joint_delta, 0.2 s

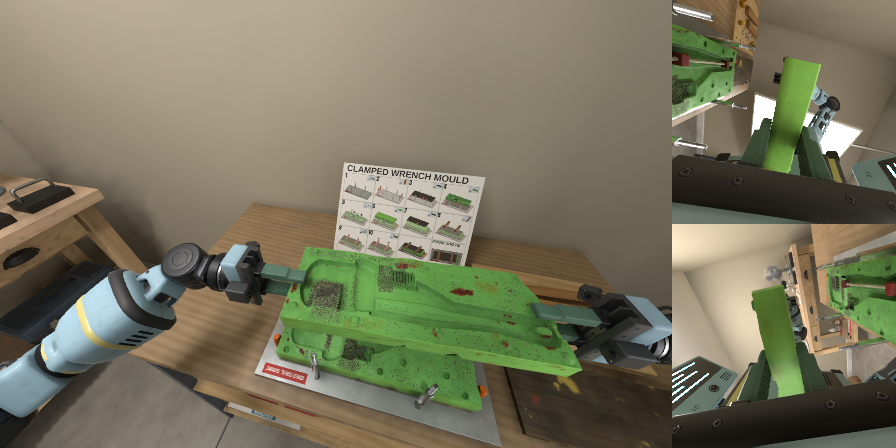R joints -17 129 -26 118 45 80 107, 325 -303 251, 18 98 0, -1 0 -100, 31. L joints 53 45 -44 112 136 -54 17, 388 64 248, -17 -99 -2, 0 -2 100, 31. Torso joints 471. Base. Head 0 40. Camera 156 1 580, 76 0 -64, 0 -100 0

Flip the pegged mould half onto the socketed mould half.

R499498505503504502501469 L502497499503498502500470 B505524489
